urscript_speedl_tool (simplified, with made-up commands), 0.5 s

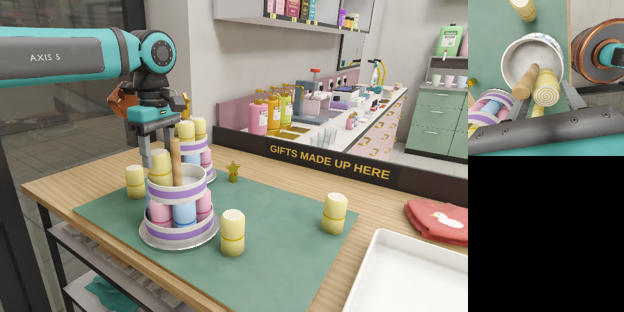R -168 241 604, 0 100 -1, -50 0 -87, 60. Camera 446, 0 36 93, 100 -1 0

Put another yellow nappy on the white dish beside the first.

speedl(in_tool([-0.005, -0.002, -0.062, 0.01, 0.00, 0.02]), a=5)
rq_move(123)
